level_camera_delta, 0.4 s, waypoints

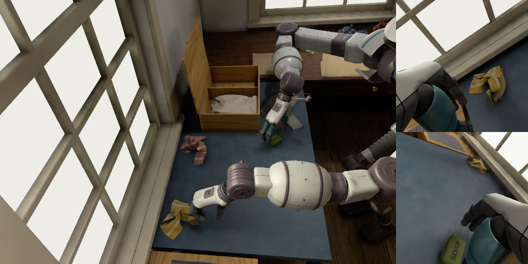R 254 1089 1140, 2 100 0, -80 2 -61, 95, tips 21 0 153, 30 116 155, 6 116 154. L -71 982 640, 0 100 0, 99 0 -13, 31, tips 21 -32 153, 30 -84 154, 6 -83 155. Base. Camera 1156, -8 67 74, 99 11 0

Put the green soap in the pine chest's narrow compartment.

R499519500499500501490t500505500i500495500m500495500 L500500500500500500501t500500500i500500500m500499500 B500500500
